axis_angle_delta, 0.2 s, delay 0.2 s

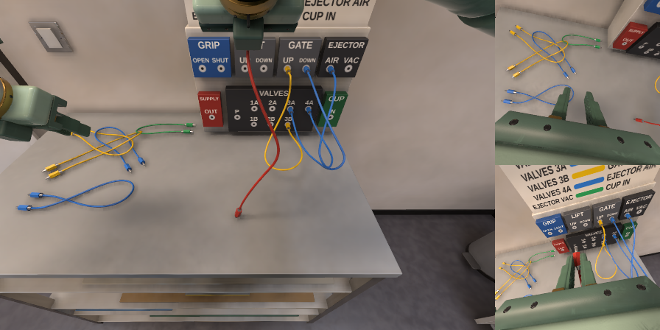R 546 -1 1192, 81 0 -58, 0 -100 0, 12. L 503 329 1052, 58 -5 -82, -9 -100 0, 28. Base. Head 0 46. Camera 185 0 1285, 69 0 -72, 0 -100 0

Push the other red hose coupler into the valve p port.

right position: 0.0 0.0 0.6; rotation: 0.05 -0.97 0.22 0.9; gripper: 0.0
left position: -0.1 0.2 0.2; rotation: -0.02 0.06 -1.00 0.5
base: 0.0 0.0 0.0
head: 0.0 -0.1
